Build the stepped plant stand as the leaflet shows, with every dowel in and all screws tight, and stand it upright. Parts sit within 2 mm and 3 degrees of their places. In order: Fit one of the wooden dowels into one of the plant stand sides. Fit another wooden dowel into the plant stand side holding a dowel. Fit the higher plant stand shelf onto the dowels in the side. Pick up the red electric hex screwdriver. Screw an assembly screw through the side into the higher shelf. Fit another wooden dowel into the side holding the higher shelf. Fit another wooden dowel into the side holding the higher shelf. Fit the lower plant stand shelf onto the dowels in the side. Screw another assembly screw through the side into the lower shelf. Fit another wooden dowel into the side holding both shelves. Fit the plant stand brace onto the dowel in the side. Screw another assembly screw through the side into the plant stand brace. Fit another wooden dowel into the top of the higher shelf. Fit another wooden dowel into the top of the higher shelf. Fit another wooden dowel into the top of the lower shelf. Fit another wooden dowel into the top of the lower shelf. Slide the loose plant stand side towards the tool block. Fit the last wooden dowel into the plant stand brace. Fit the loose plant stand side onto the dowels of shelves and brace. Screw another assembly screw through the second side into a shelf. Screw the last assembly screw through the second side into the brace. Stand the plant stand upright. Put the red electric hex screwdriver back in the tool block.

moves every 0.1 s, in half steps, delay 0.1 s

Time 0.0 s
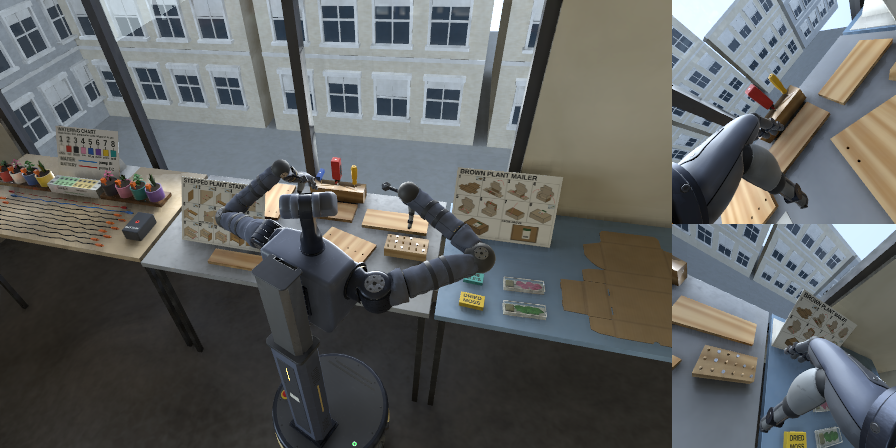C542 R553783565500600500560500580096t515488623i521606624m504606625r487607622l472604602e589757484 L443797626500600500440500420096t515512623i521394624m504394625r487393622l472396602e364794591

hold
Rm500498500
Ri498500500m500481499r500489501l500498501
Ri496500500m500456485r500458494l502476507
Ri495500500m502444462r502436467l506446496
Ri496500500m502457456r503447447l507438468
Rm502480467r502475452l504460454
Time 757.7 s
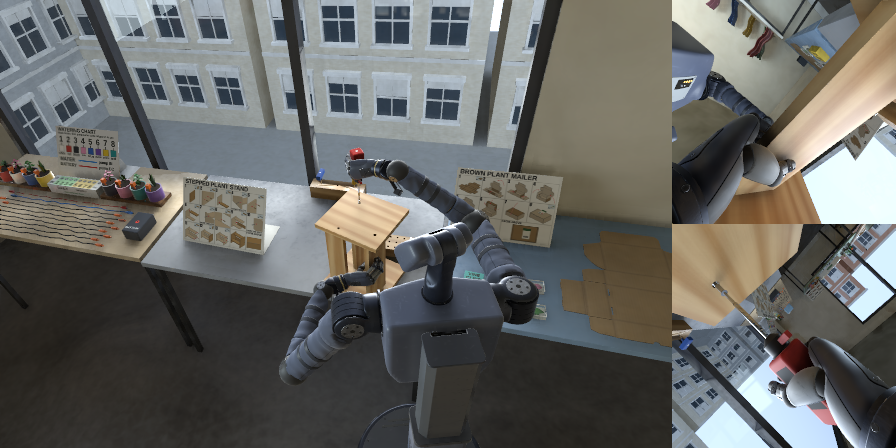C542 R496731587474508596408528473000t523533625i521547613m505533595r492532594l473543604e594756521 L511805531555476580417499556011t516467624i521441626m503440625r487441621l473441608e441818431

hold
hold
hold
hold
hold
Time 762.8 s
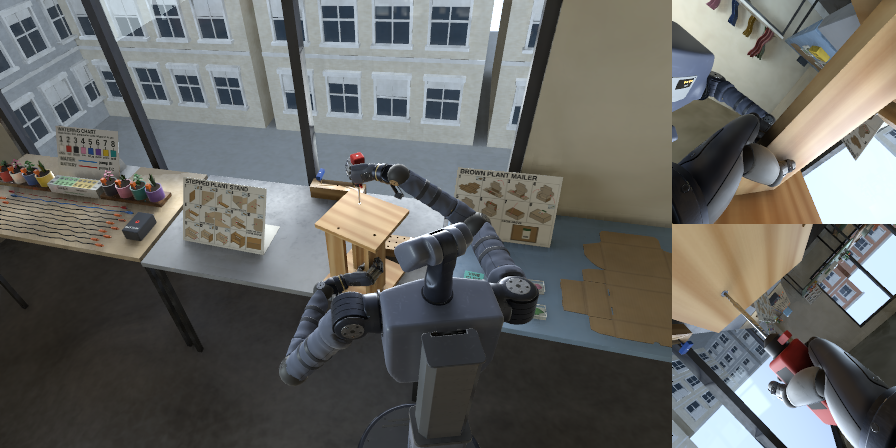C542 R496736587471508595409528470000t523533625i521547613m505533595r492532594l473543604e595759521 L511805531555476580417499556011t515467624i521441625m503441625r487441621l473441608e441818431

hold
hold
hold
hold
R500526504
hold
R500524504
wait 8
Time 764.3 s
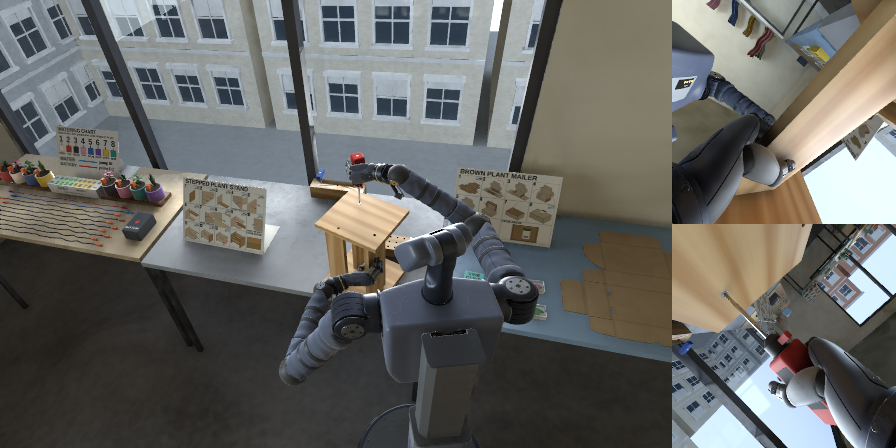C542 R496736587471508595409528470000t523533625i521547613m505533595r492532594l473543604e595759521 L511805531555476580417499556011t515467624i521441625m503441625r487441621l473441608e441818431

hold
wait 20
R498516506
R498506506
R499496504
R502486501
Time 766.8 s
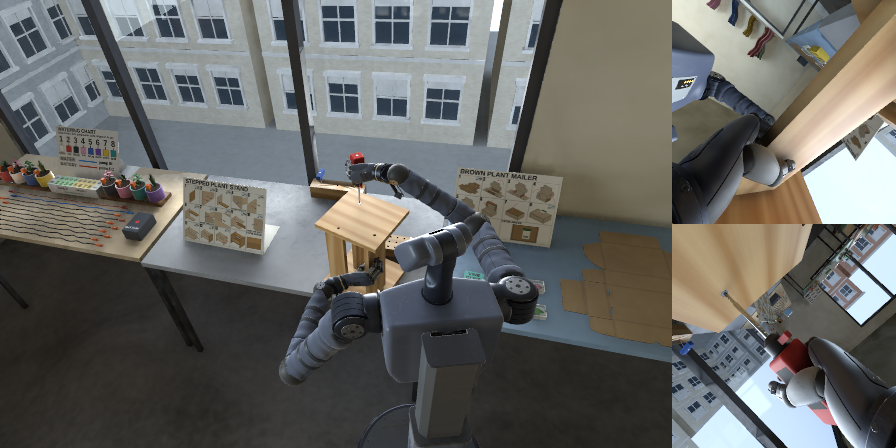C542 R496736587472509595409528470000t523533625i521547613m505533595r492532594l473543604e595758521 L511805530555475580418499557011t515467624i521441625m503441625r487441621l473441608e441818431

R502472501 L502500501499500497500
R506456502
R523440513501506503500 L503500499
R545450529
R566478546497502501500
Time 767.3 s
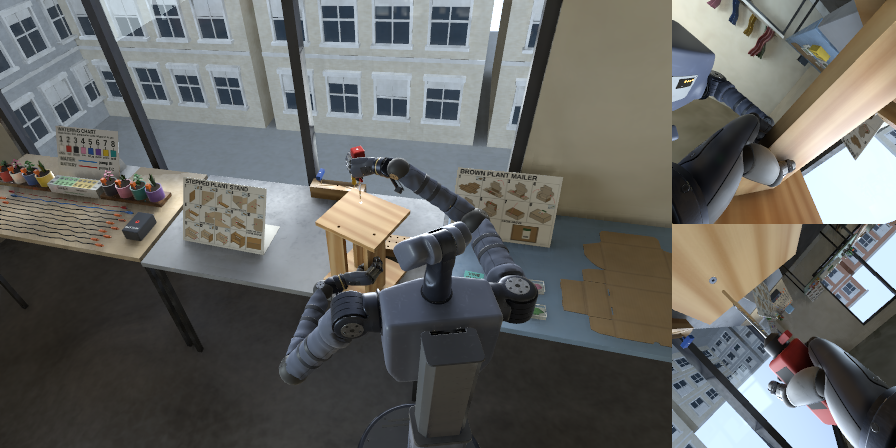C542 R498729589474508596408529473000t524533625i521547613m505533595r492532594l474543604e594754522 L511805531555476580418499557011t515467624i521441625m503441625r487441621l473442608e441819432

R578506553
R582536548500498500500
R574558536
R565574526
R557582519
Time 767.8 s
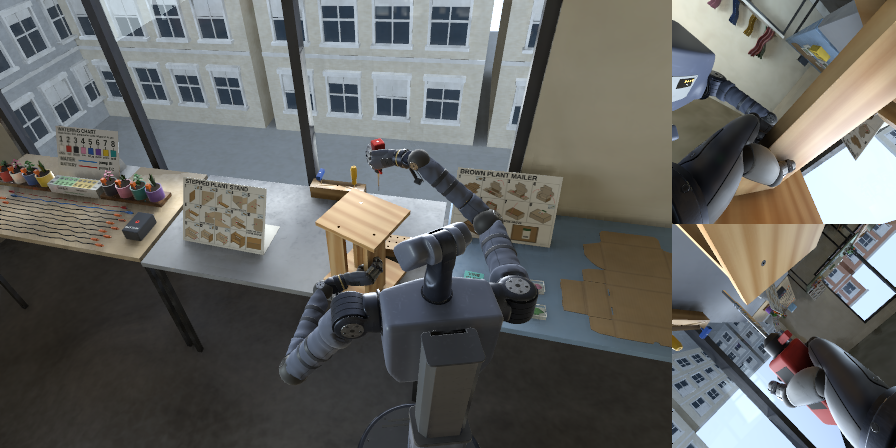C542 R518735603473508596408528472000t524533625i521547613m505533594r492532594l474543604e609761521 L511805531555476580418499557011t515467624i521441625m503441625r487441621l473442608e441818432

R552588514
R548590510
R545592507
R543594506
R543594504 Lt505450467l500502500
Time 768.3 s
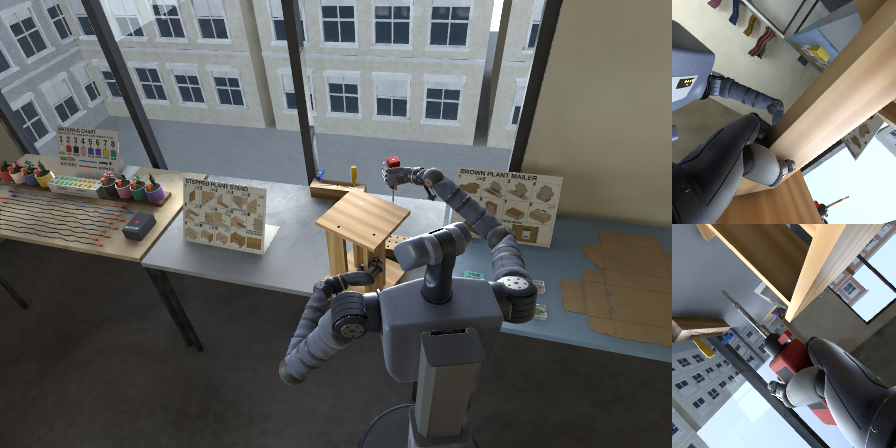C542 R532760607474508596408528472000t524533625i521547613m505533594r492532594l474543604e620777516 L511805531555476580418499557011t515467624i521441625m503441625r487441621l473442608e441818432

R542594504
R540594501500502500500
R540596501
R539596499498502499500
R539592500
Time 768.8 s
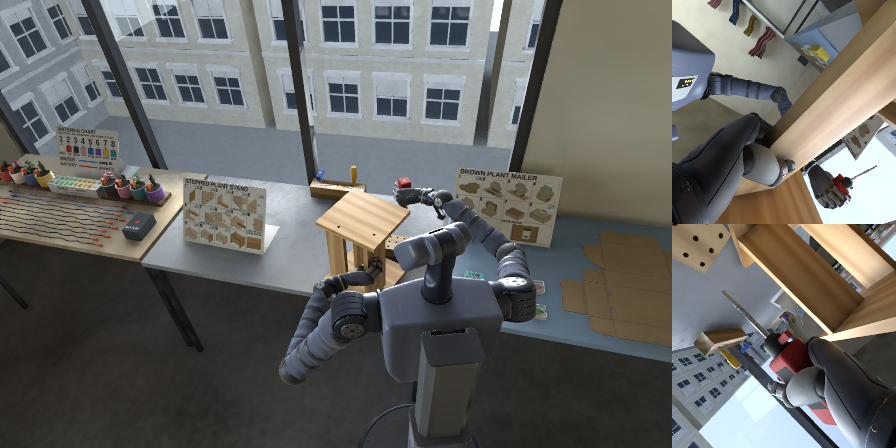C542 R543787608474508596408528473000t524533625i521547613m505533594r492532594l474543604e627790508 L511806531555475580418499557011t515467624i521441625m503441625r487441621l472442609e441819432

R533578498
R529560499500502500500
R516532498
R505510498
hold
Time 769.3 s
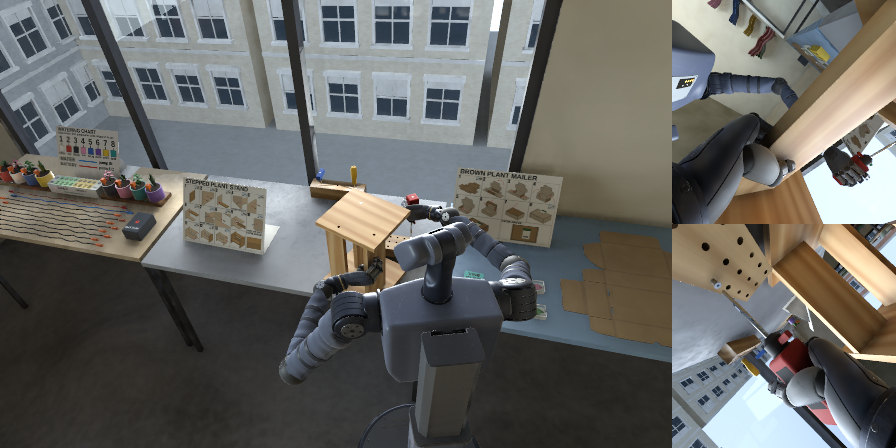C542 R550803608476508597407528474000t524533625i521547613m505533594r492532594l474543604e629796504 L511806531555475580418499557011t515467624i521441625m503441625r487441621l472442609e441819432

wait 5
R501496498
hold
R501496496
hold
hold
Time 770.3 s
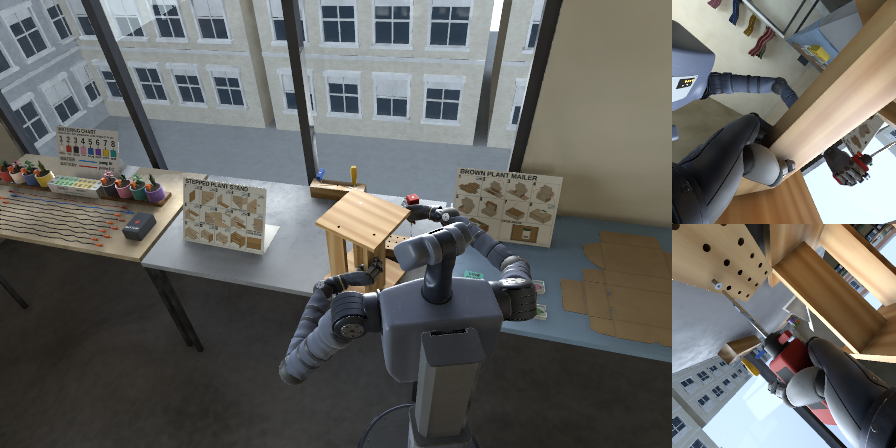C542 R550803608476508597408528474000t524533625i521547613m505533594r492532594l474543604e629796504 L511806531555475580418499557011t515467624i521441625m503441625r487441621l472442609e441819432

R501502498
R499508497
R499510497
R501510498
R501508498
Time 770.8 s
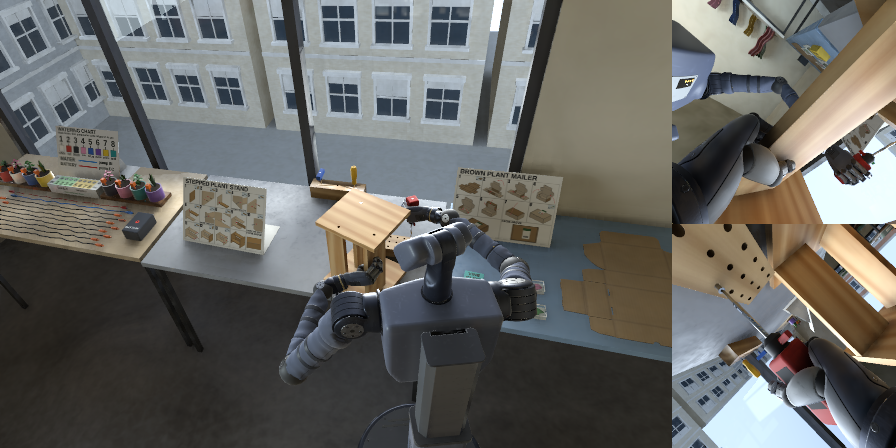C542 R550805608476508597407528474000t524533625i521547613m505533594r492532594l474543604e628797503 L511806531555475580418499557011t515467624i521441625m503441625r487441621l472442609e441819432

R501512496
hold
hold
R503506499
R501500498
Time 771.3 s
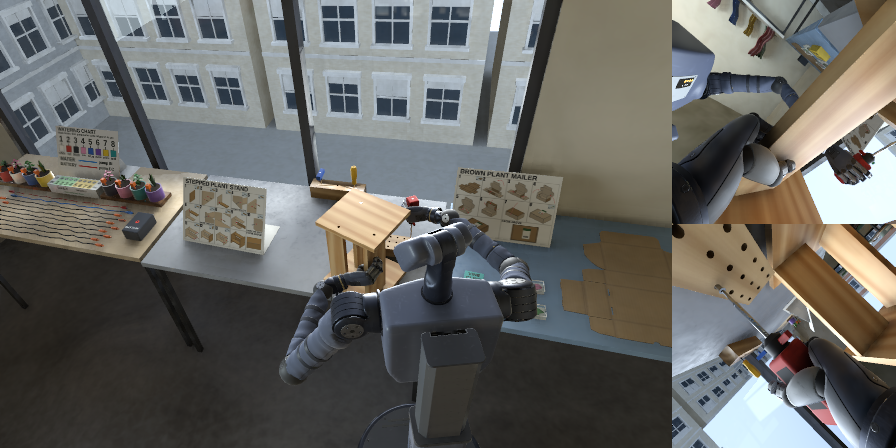C542 R550805608476509597407528474000t523533625i521547613m505533594r492532594l474543604e628796503 L511806531555475580418499557011t515467624i521441625m503441625r487441621l472442609e441819432

R501496496
R501490496 Lt506450467m502513494r501507497l501503499
R501484498
R500478500e507486505
R501472498
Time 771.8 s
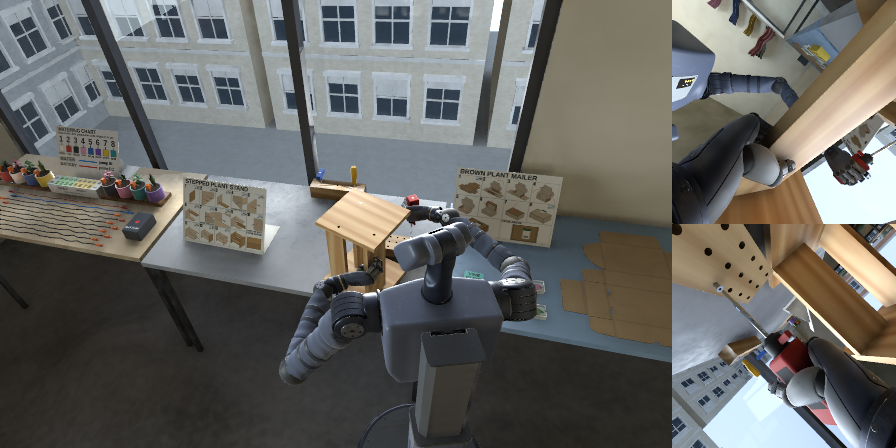C542 R550803608476508597408528474000t524533625i521547613m505533594r492532594l474543604e629795504 L511805531555475580418500557011t515467624i521441625m504441625r488441621l473442608e441819432

R501466498
R501460498
R501460498
R501458498
R501458498
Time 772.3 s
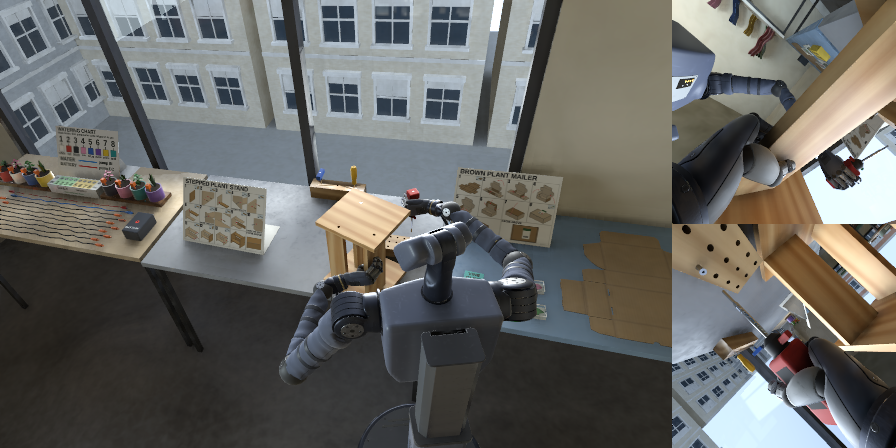C542 R550793608476508597408528474000t524533625i521547613m505533594r492532594l474543604e631791506 L511805531555475580418500557011t515467624i521441625m504441625r488441621l473442608e441818432

R501472498
hold
R501496498
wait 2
R501520498
R501544498
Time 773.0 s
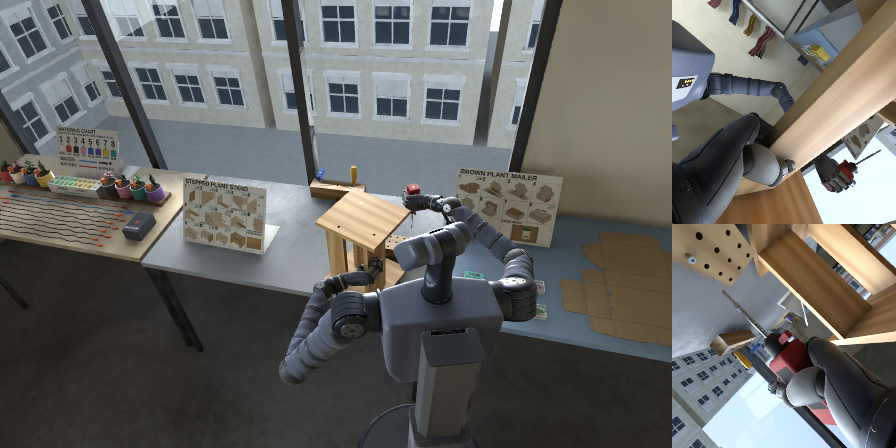C542 R550790608476508597408528474000t524533625i521547613m505533594r492532594l474543604e631790506 L511805531555475580418500557011t515467624i521441625m505441625r488441621l473442608e441818432

R499556497
R501550498
R501536498
R501524498
R499510497
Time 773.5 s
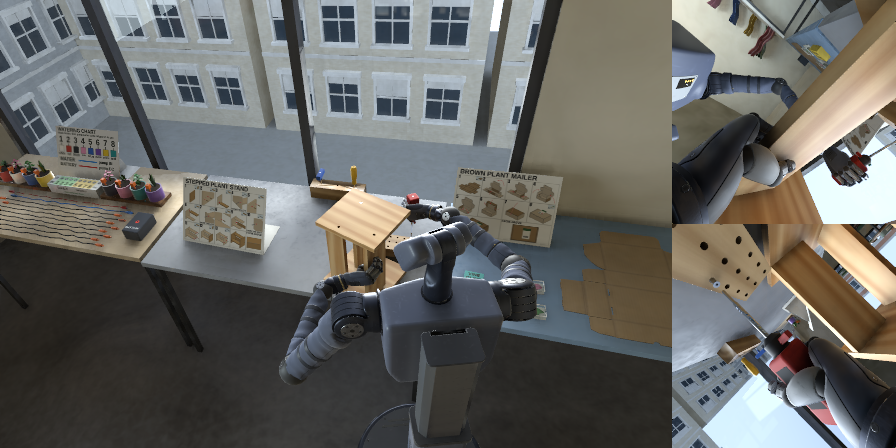C542 R550803608476508597408528474000t524533625i521547613m505533594r492532594l474543604e629796504 L511805531555475580418500557011t515467624i521441625m505441625r488441621l473442608e441818431

hold
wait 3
R503498497
R503502497
R503504499
R501506498
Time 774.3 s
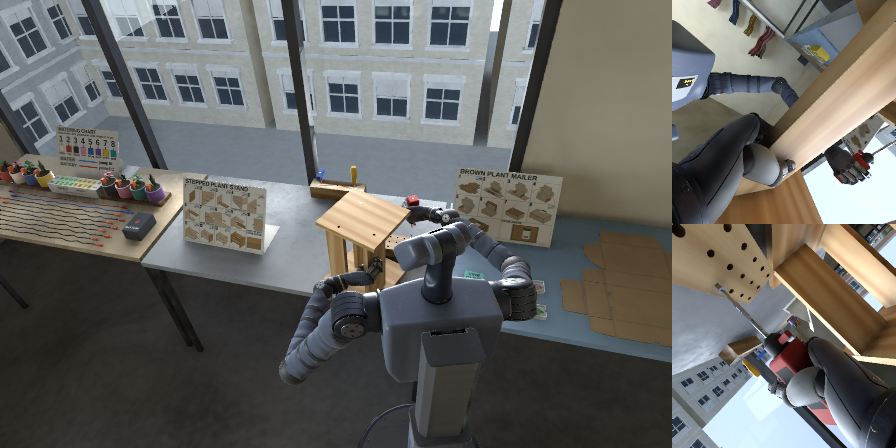C542 R550805608476508597408528474000t524533625i521547613m505533594r492532594l474543604e629796503 L511805531555475580418500557011t515467624i521441625m505441625r488441621l473442608e441818432

R501506498
R501510498
R501512498
hold
hold
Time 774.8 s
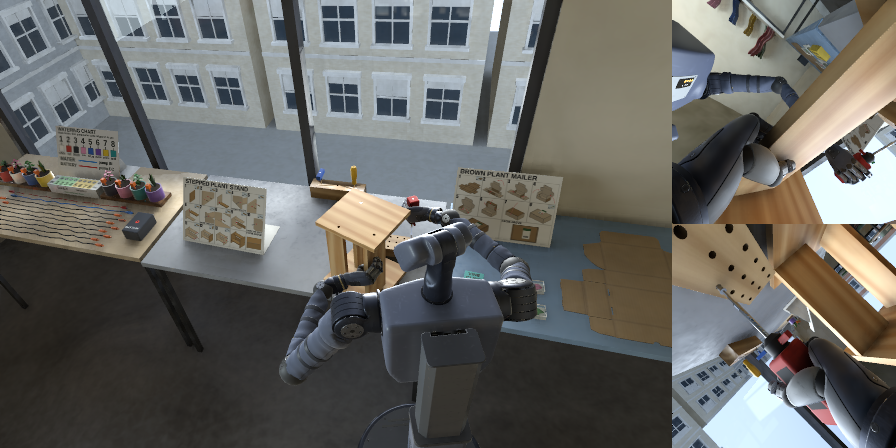C542 R550806608476509597407528474000t523533625i521547613m505533594r492532594l474543604e628796503 L511805531555475580418500557011t515467624i521441625m505441625r488441621l473442608e441819432

Lt507450467m500512495l502503499
hold
hold
hold
hold
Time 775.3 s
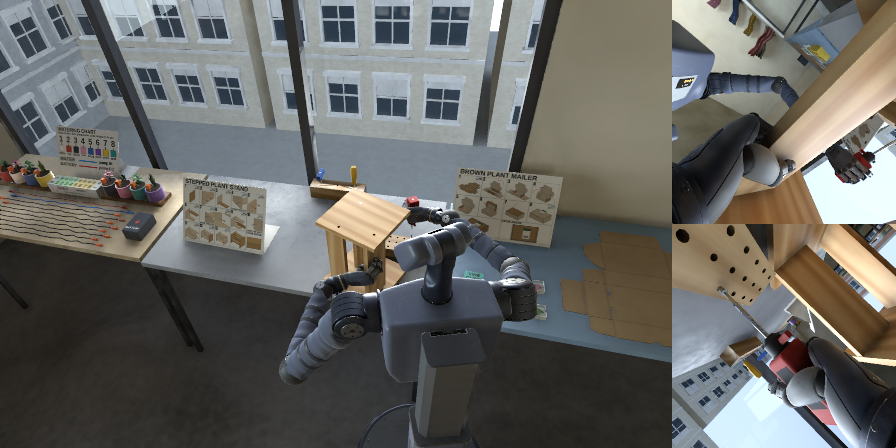C542 R550806608476509597408528474000t523533625i521547613m505533594r492532594l473543604e629796503 L511805531555475580418499557011t515467624i521441625m504441625r488441621l473442608e441819432

R501500498 Ll501502500
R501494498
R501490498
R501484498
R501480498
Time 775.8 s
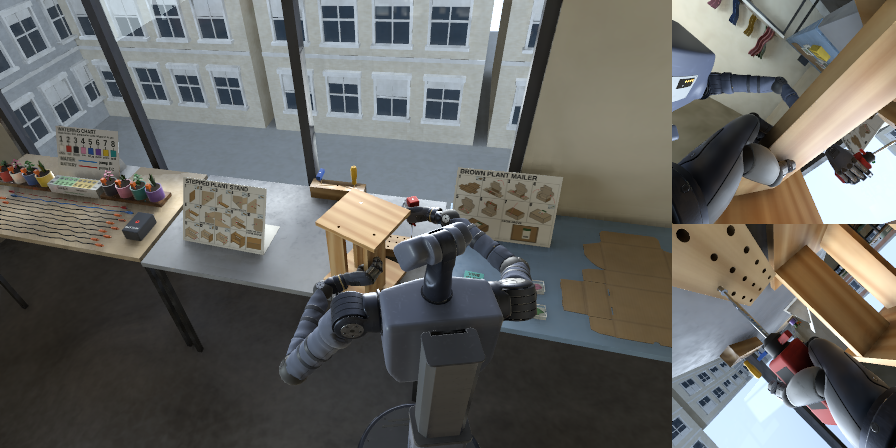C542 R550805608476509597408528474000t524533625i521547613m505533594r492532594l474543604e629796503 L511805531555475580418499557011t515467624i521441625m504441625r488441621l473442609e441819432

R501478498
R501474498
R499468497
R501462498
R501460498 Ll500503499
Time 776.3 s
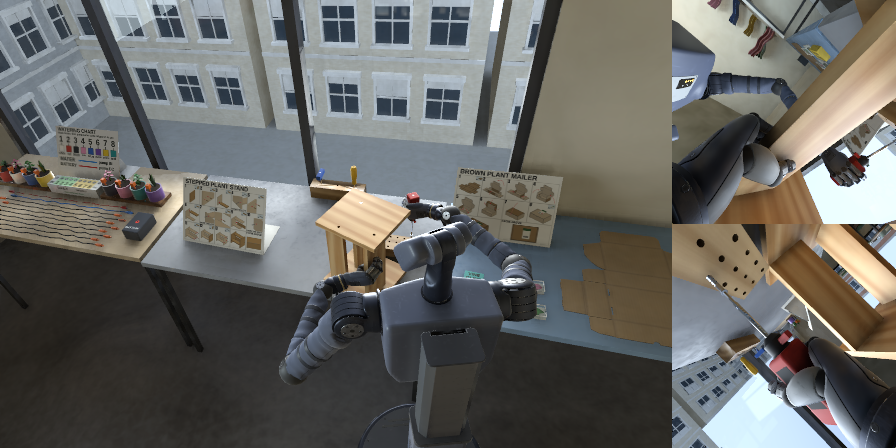C542 R550799608475508597408528474000t524533625i521547613m505533594r492532594l474543604e630793505 L511805531555475580418499557011t515467624i521441625m504441625r488441621l473442609e441818432

R501456498e509476510
R501458498e509476510
R503472499
R501490498
hold
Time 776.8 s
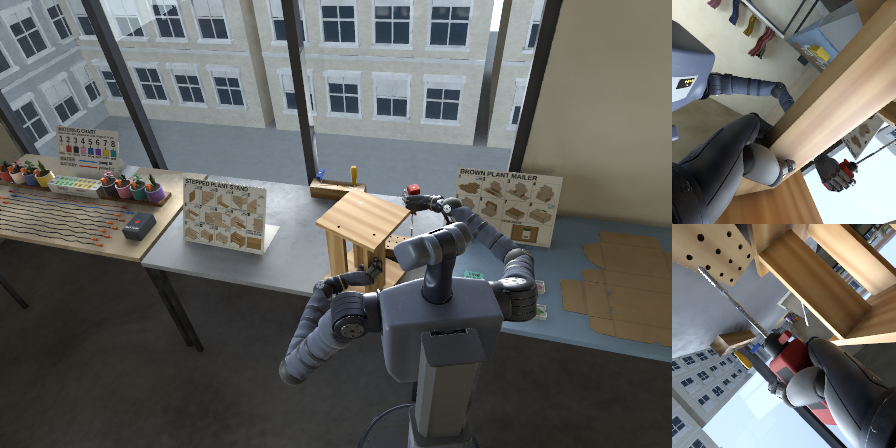C542 R550790608476508597408528474000t524533625i521547613m505533594r492532594l474543604e632789506 L511805531555475580418499557011t515467624i521441625m504441625r488441621l473442609e441819432

hold
R493462491
R487428484
R482404480
R481400477
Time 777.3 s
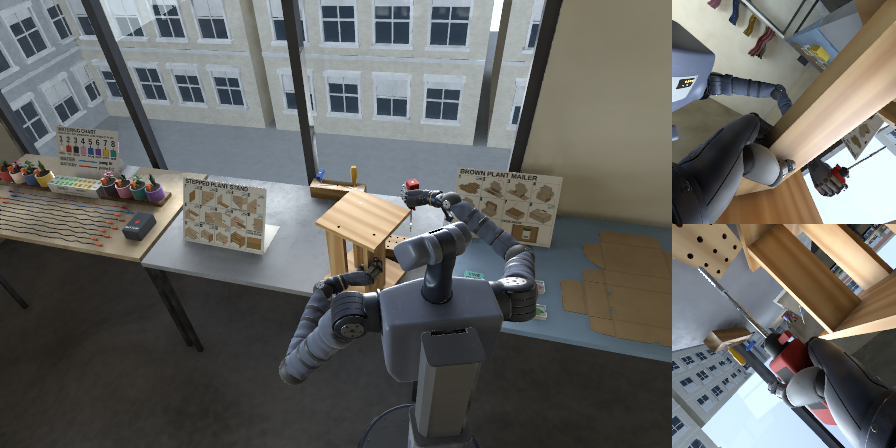C542 R548778605476508597408528474000t524533625i521547613m505533594r492532594l474543604e632785509 L511805531555475580418499557011t515467624i521441625m504441625r488441621l473442609e441818432

R479392477498498499500
R481392477
R480394475499498502500
R479396472
R480396470
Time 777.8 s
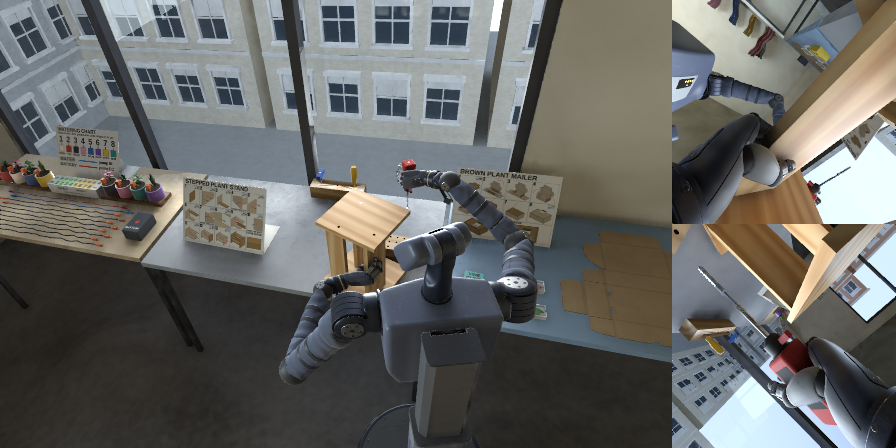C542 R542750599474508596408528473000t524533625i521547613m505533594r492532594l474543604e630772514 L511805531555475580418499557011t515467624i521441625m504441625r488441621l473442609e441819432

R480396468
R478398463
R478400459498498499500
R474404451
R471412443
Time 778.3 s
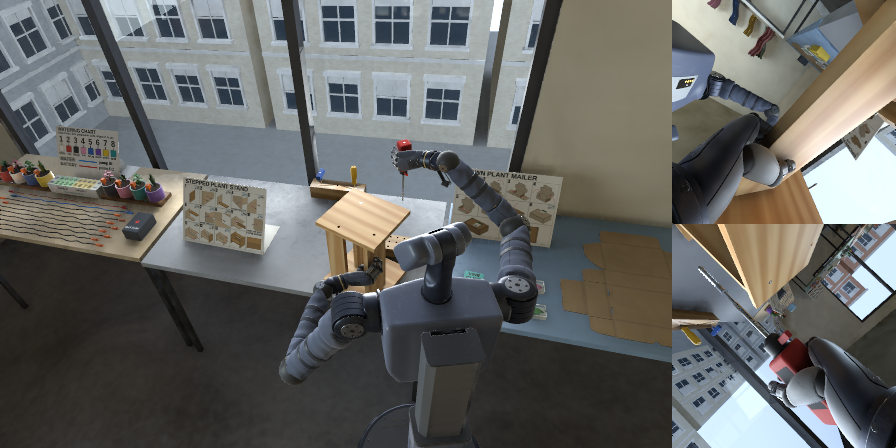C542 R537726591474509596408528472000t524533625i521547613m505533594r492532594l474543604e626760518 L511805531555475580418499557011t515467624i521441625m504441625r488441621l473442609e441819431

R464428429 Lr500506498l501503499
R457448418
R451472412
R448492408
R447508408500502500500
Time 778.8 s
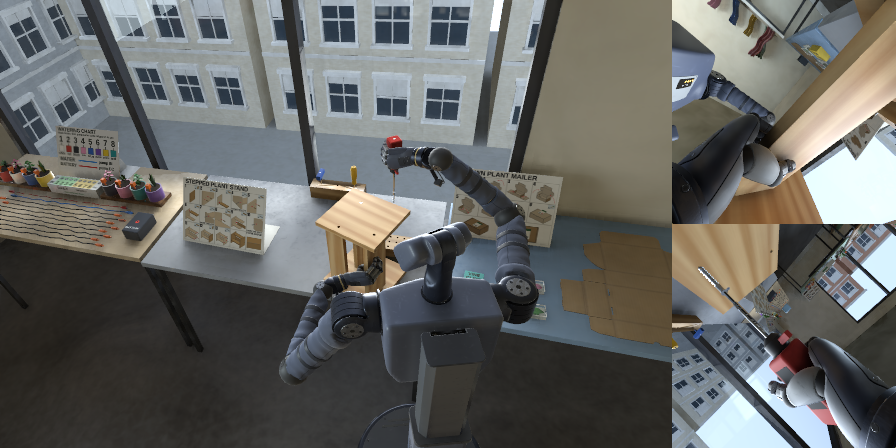C542 R524712568474508596408528472000t524533625i521547613m505533594r492532594l474543604e619748520 L511805531555475580418499557011t515467624i521441625m504441625r487441621l473442609e441819432

R444518409
R443522410498502499500
R444524415
R450520426
R461516441
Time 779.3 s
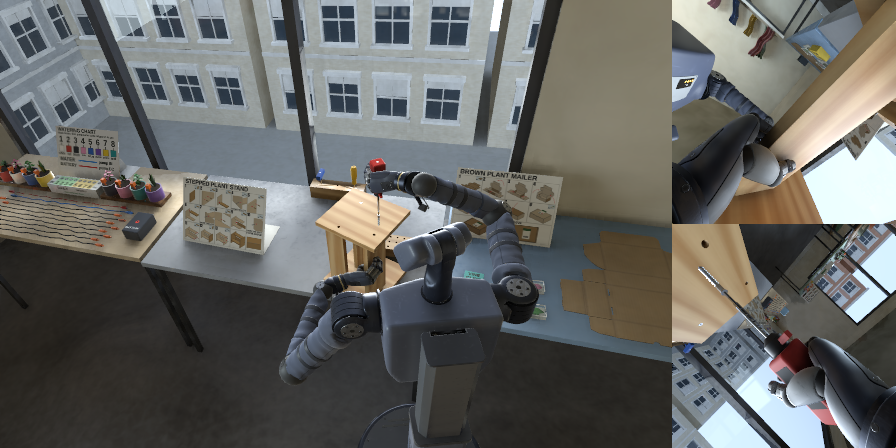C542 R509719545475508596408528474000t524533625i521547613m505533594r492532594l474543604e607746522 L511805531555475580418499557011t515467624i521441625m504441625r487441621l473442609e441819432

R478508468
R494502489
hold
hold
hold
hold
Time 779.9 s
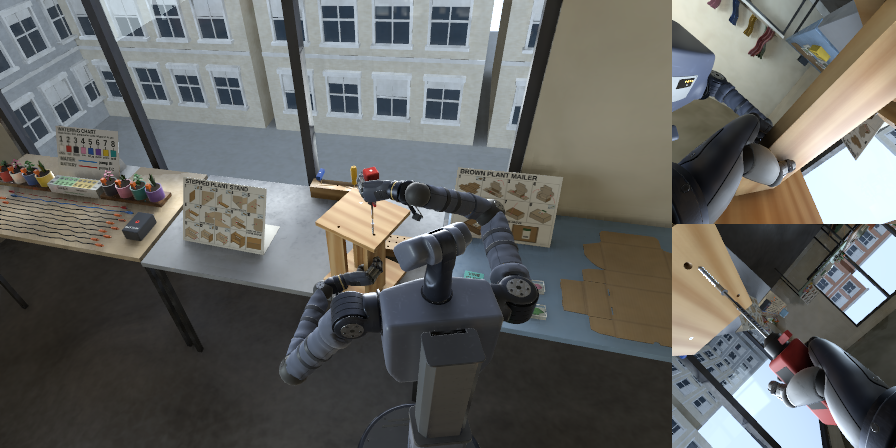C542 R506720541475509596408528474000t524533625i521547613m505533594r492532594l474543604e604746522 L511805531555475580418499557011t515467624i521441625m504441625r487441621l473442609e441819432

hold
R507504505498502499500
R511510511
R508510507
R504508501
R501508498 Li498528486r501507497l500503499
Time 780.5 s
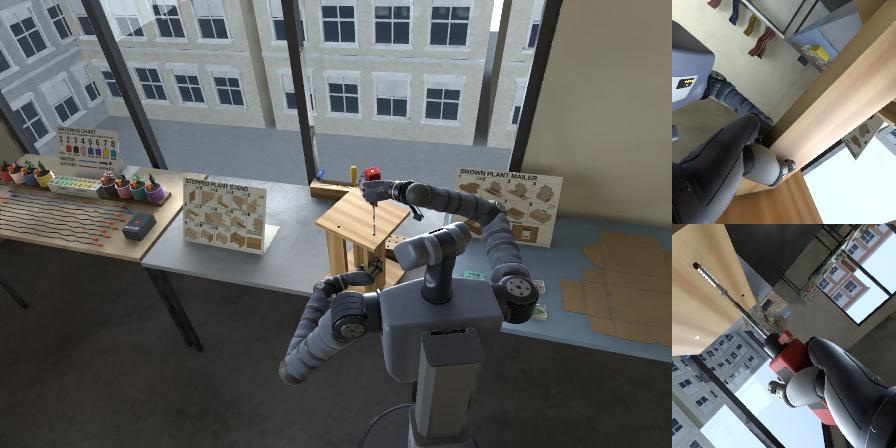C542 R508722543476509597408528474000t524533625i521547613m505533594r492532594l474543604e606748522 L511805531555475580418499557011t515467624i521441625m504441625r487441621l473442609e441819431

R501510496
hold
hold
hold
R501500498
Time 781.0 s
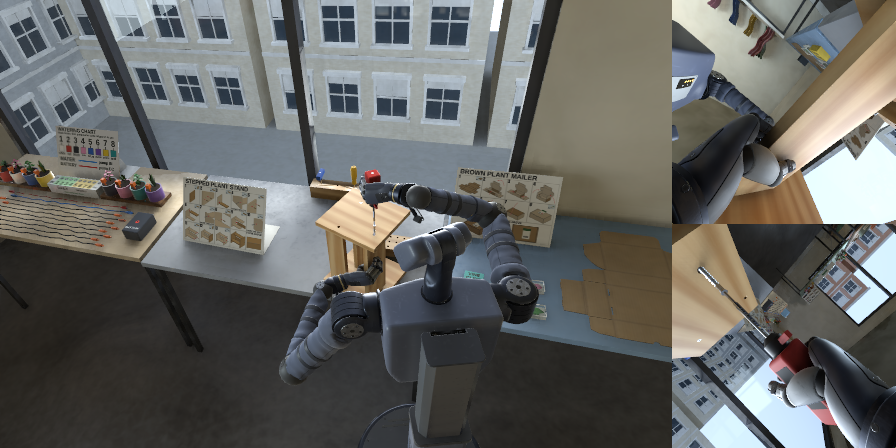C542 R508724543476509597408528474000t524533625i521547613m505533594r492532594l474543604e606749522 L511805531555475580418499557011t516467624i522441625m504441625r487441621l473442609e441819432

R501506498
R501510498
R501508498
R501508496
R501510496
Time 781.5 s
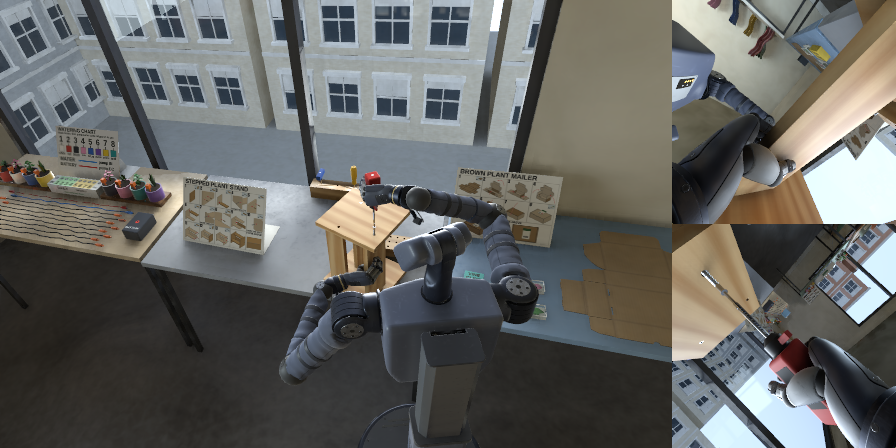C542 R508726543476509597408528474000t524533625i521547613m505533594r492532594l474543604e607751522 L511805531555475580418499557011t516467624i522441625m504441625r487441621l473442609e441819432

R501510498
R501510498
R501510498
hold
hold
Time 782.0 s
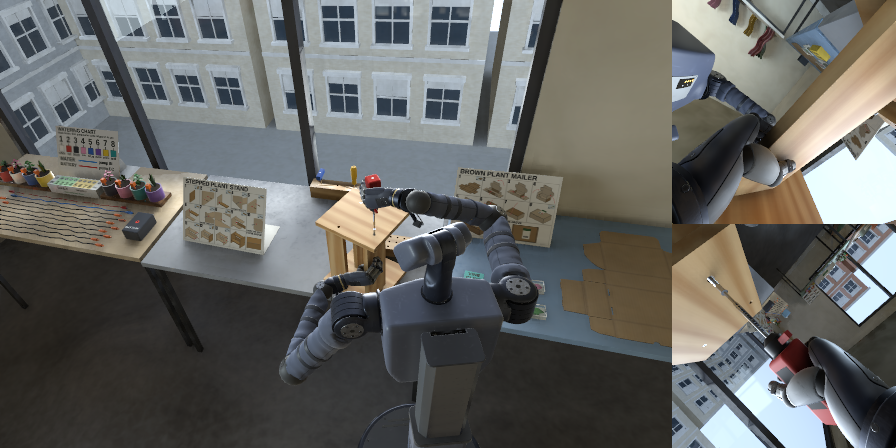C542 R508729543476509597407528474000t524533625i521547613m505533594r492532594l474543604e607752522 L511805531555475580418499557011t516467624i522441625m504441625r487441621l473442609e441818432

R501504498
R500508496
R501512496
R501514498
R500516500
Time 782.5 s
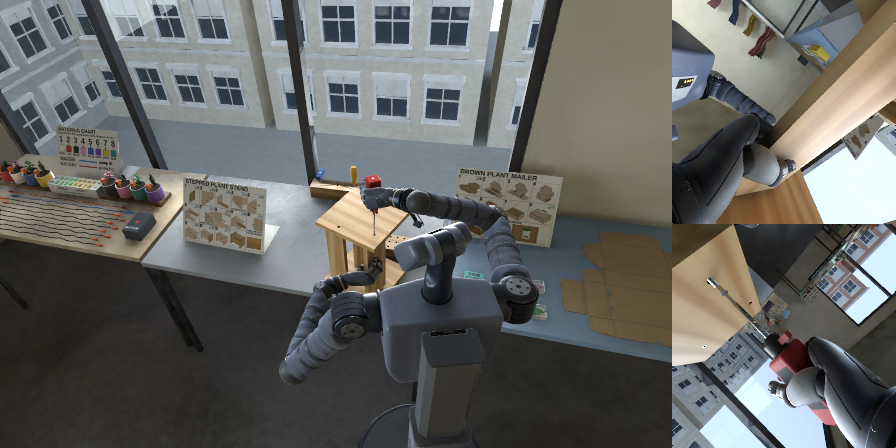C542 R508729543475509596407527474000t523533625i521547613m505533594r492532594l473543604e608753522 L511805531555475580418499557011t516467624i522441625m504441625r487441621l473442609e441818432

hold
R500518500
hold
hold
R501518498
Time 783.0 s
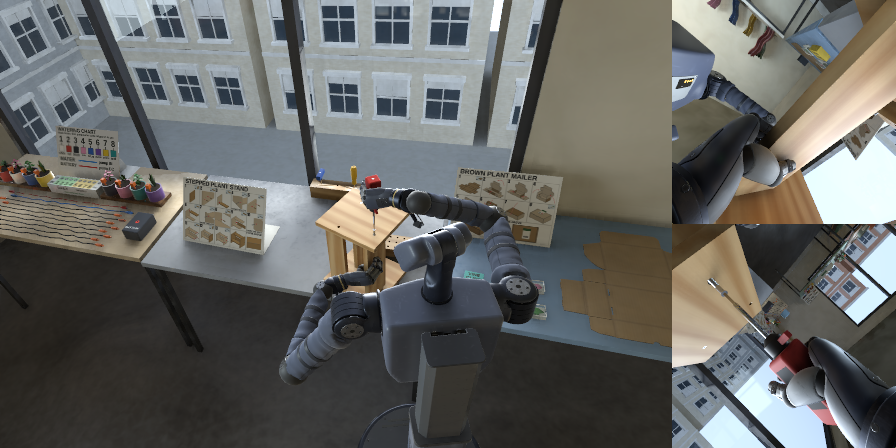C542 R508729543475509596407527473000t523533625i521547613m505533594r492532594l473543604e608753522 L511805531555475580418499557011t516467624i522441625m504441625r487441621l473442609e441819432

hold
hold
hold
R501516498
hold
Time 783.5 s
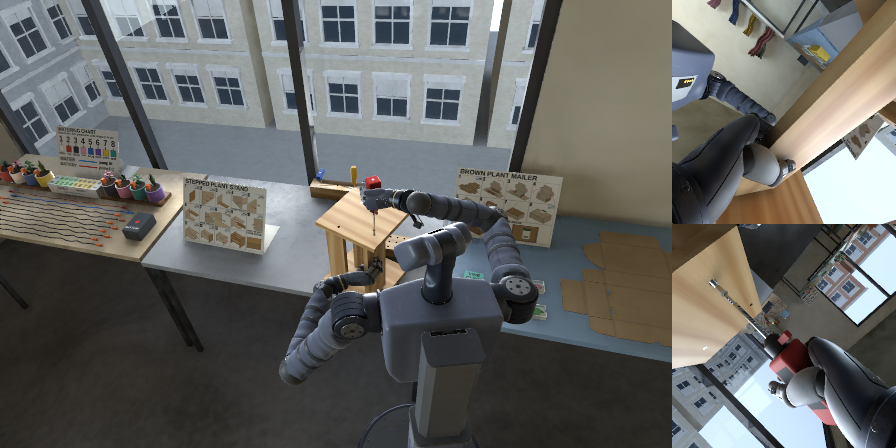C542 R508730543475509596408527473000t523533625i521547613m505533594r492532594l473543604e608754522 L511805531555475580418499557011t516467624i522441625m504441625r487441621l473442609e441819432

R501516498
R501516498
hold
R501516498
hold
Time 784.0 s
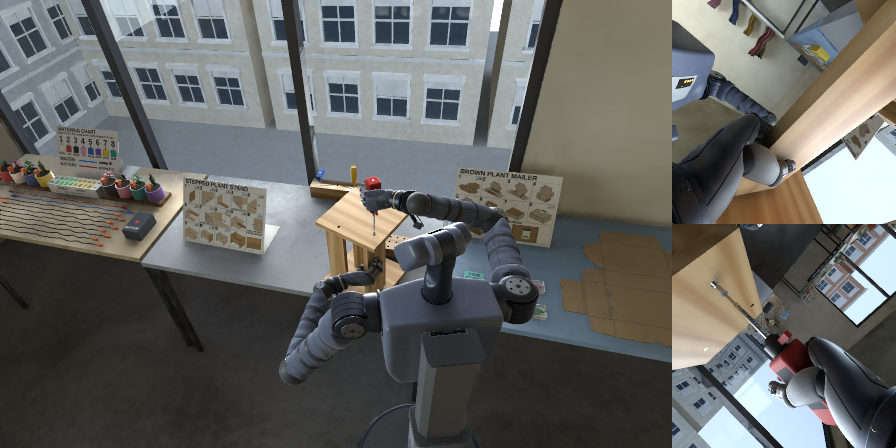C542 R508731543474509596408527473000t523533625i521547613m505533594r492532594l473543604e608755522 L511805531555475580418499557011t516467624i522441625m504441625r487441621l473442609e441819432

hold
R501514498
hold
hold
hold
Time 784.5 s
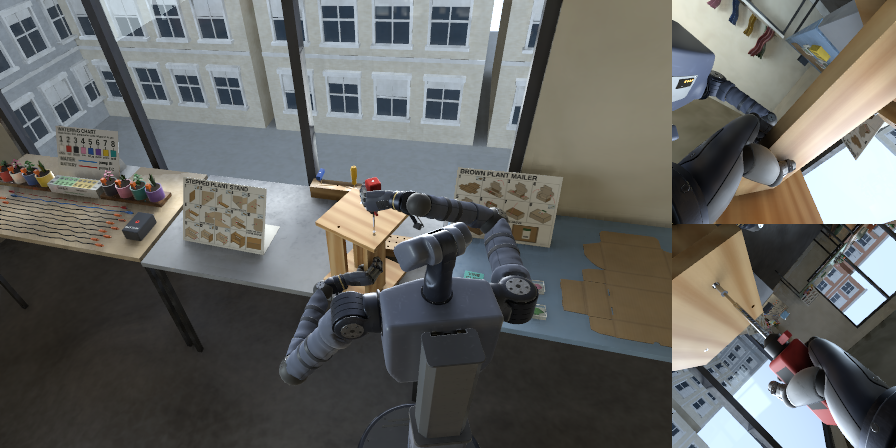C542 R507732543474509596408527473000t523533625i521547613m505533595r492532594l473543604e608755522 L511805531555475580418499557011t516467624i522441625m504441625r487441621l473442609e441819432

hold
hold
hold
hold
hold
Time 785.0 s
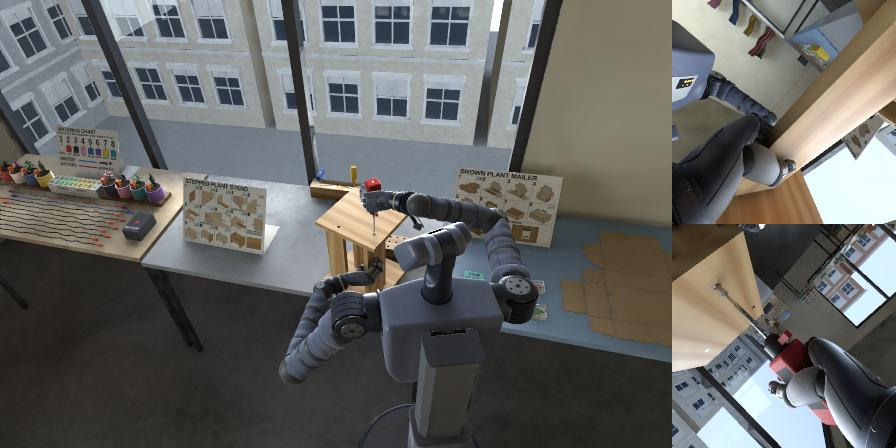C542 R507732543474509596408528472000t523533625i521547613m505533595r492532594l473543604e609755522 L511805531555475580418499557011t516467624i522441625m504441625r487441621l473442609e441819432

R503510497
R503512497
R503514499
R501516498
hold
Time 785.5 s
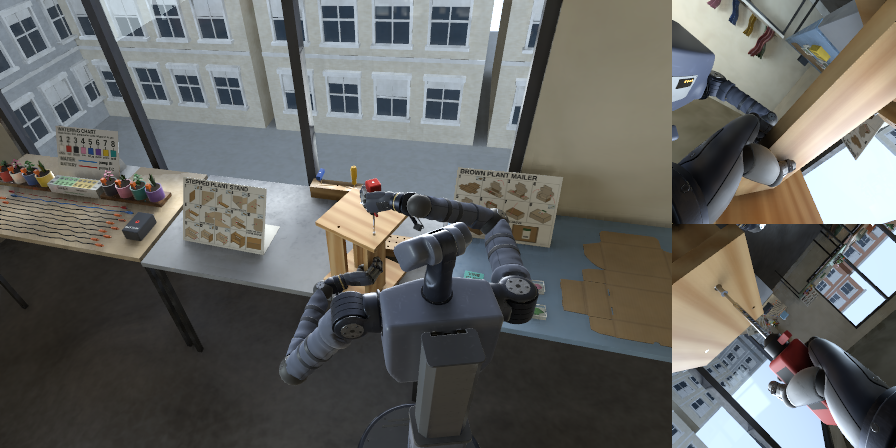C542 R508733543474509596408527472000t523533625i521547613m505533594r492532594l473543604e609756522 L511805531555475580418499557011t516467624i522441625m504441625r487441621l473442609e441818432

R500516500
R502516501
R503516499
Lt506450466l501504499
R503516499
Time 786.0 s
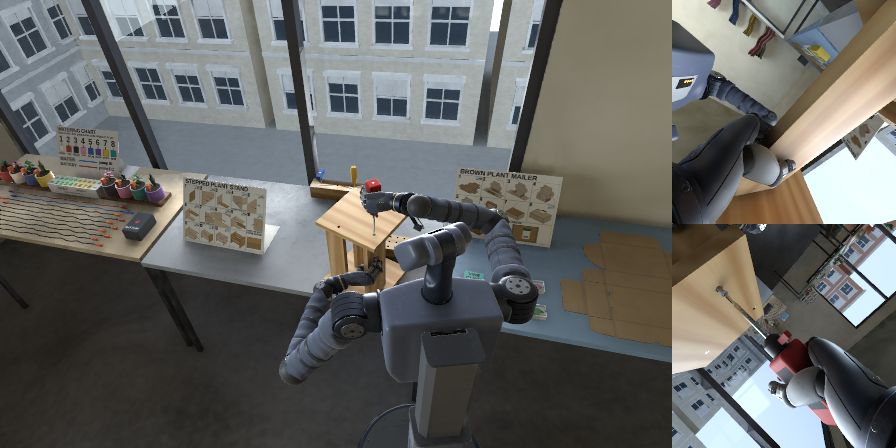C542 R507733543473509596408527472000t523533625i521547613m505533595r492532594l473543604e609756522 L511805531555475580418499557011t516467624i522441625m504441625r487441621l473442609e441819432

hold
R502516501
hold
R501516498
hold
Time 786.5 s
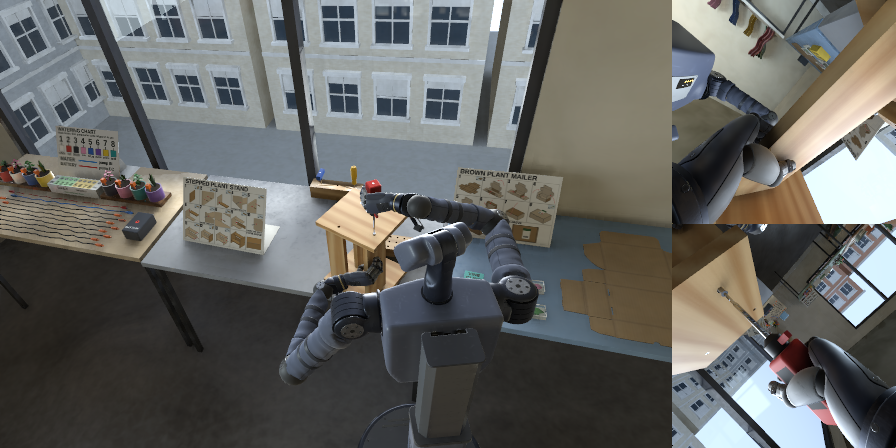C542 R507734543473509596408527472000t523533625i521547613m505533595r492532594l473543604e609757521 L511805531555475580418499557011t516468624i522441625m504441625r487441621l473443609e441819432

R503516499
R502516501
R502516501
R500516500
R501516498
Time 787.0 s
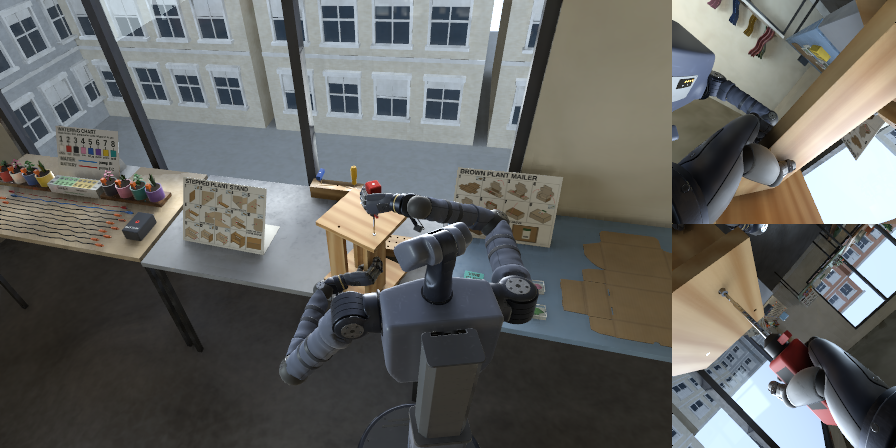C542 R507734543473509596408527471000t523533625i521547613m505533595r492532594l473543604e609757521 L511805531555475580418499557011t516468624i522441625m504441625r487441621l473443609e441819432

R501516498
R502516501
R502516501
hold
R501516498
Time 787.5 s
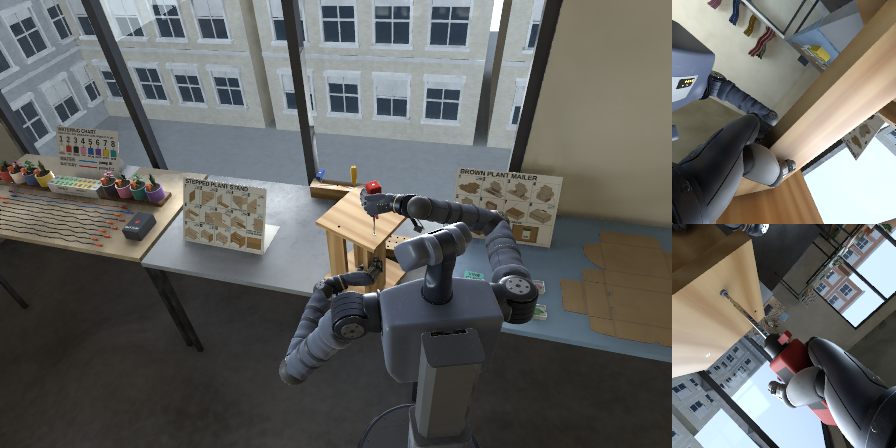C542 R508735543473509596408527471000t523533625i521547613m505533595r492532594l473543604e610758521 L511805531555475580418499557011t516468624i522441625m504441625r487441621l473443609e441819432

R501516498
hold
R502516501
R500518500
hold
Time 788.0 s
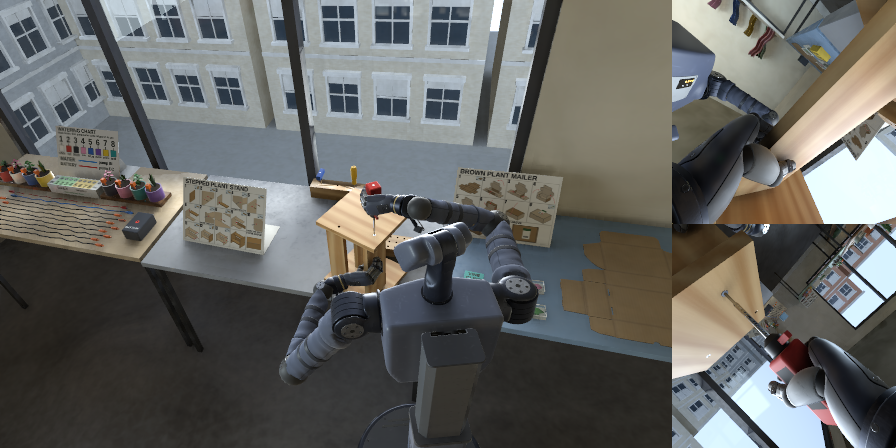C542 R508736543472509596408527471000t523533625i521547613m505533595r492532594l473543604e610758521 L511805531555475580418499557011t516468624i522441625m504441625r487441621l473443609e441819432

hold
R502518501
hold
hold
R500518500
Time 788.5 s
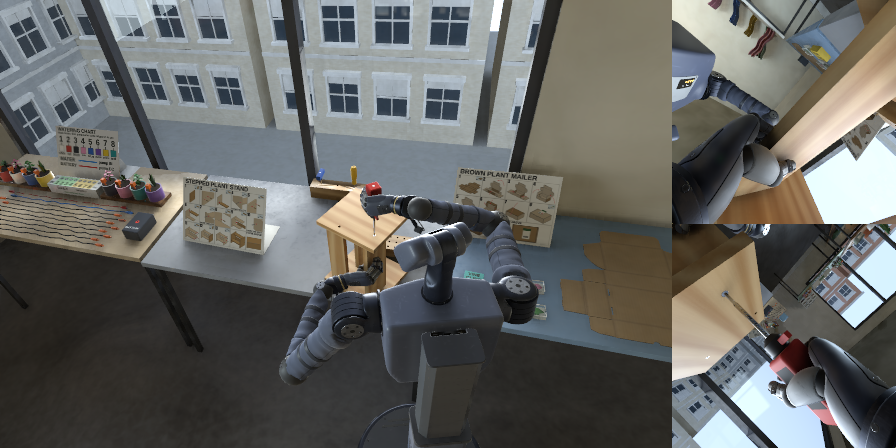C542 R508736543472509595409527470000t523533625i521547613m505533595r492532594l473543604e610758521 L511805531555475579418499557011t516468624i522441625m504441625r487442621l473443608e441819432

hold
hold
hold
R501520503
hold
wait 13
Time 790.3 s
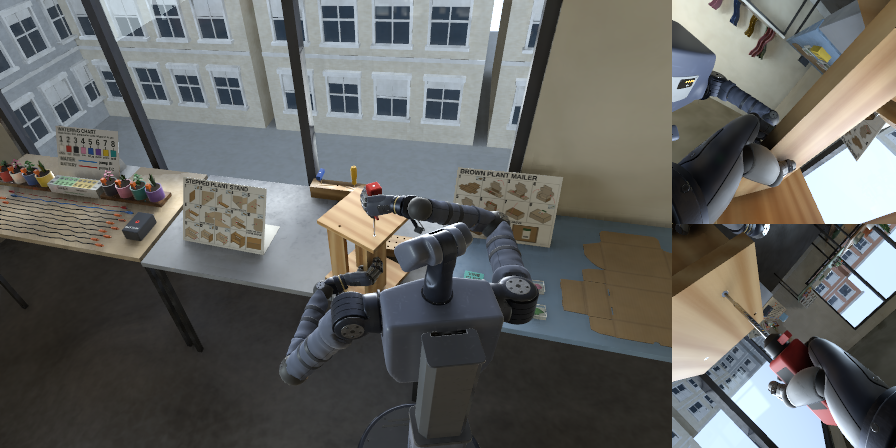C542 R508736543472509596408527471000t523533625i521547613m505533595r492532594l473543604e610759521 L511805531555475579418499557011t516468624i522441625m504441625r487442621l473444608e441819432

hold
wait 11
R500510500
R500500500
R500492500
R503480499
